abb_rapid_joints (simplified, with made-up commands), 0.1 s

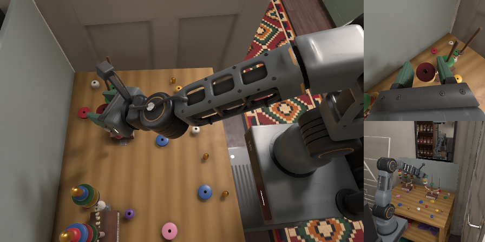R joints 0 14 110 -89 25 -74, 608 -83 250, 74 -43 -52, -50 -86 -1, 53. Torso joints 429. Base. Camera 478 187 716, -9 -43 -90, -99 9 6
MoveAbsJ [0.4,13.7,110.4,-88.9,25.0,-74.4], v10, fine, tool0;
g_MoveTo 53.0;
Set_torso [429.1];
Set_base [0.0,0.0,0.0];

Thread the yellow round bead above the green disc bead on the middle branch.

MoveAbsJ [-0.9,11.4,113.4,-89.2,26.9,-72.7], v150, fine, tool0;
